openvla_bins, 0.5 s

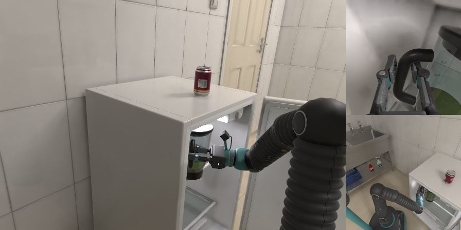R 54 136 868, -99 -10 12, 16 -53 83, 24. Camera 1095, 6 -94 -33

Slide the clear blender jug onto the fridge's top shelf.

74 99 198 128 133 130 0
